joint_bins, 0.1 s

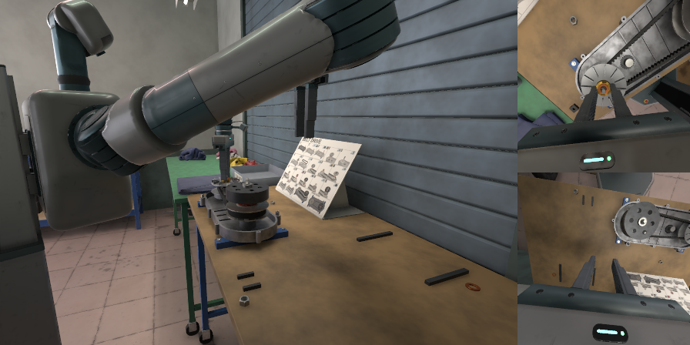R joints 133 60 -105 110 -62 104 75, 489 -353 1142, 0 0 -100, 40 92 0, 40. L joints 94 25 -84 110 96 -96 32, 539 68 949, 0 0 -100, -80 -60 0, 31. Torso joints 627. Base. Camera -74 -775 1188, 67 71 -21, 73 -69 -1

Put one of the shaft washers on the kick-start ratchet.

126 133 125 125 122 128 131 79 132 130 131 128 133 125 127 63 128 128 128 128
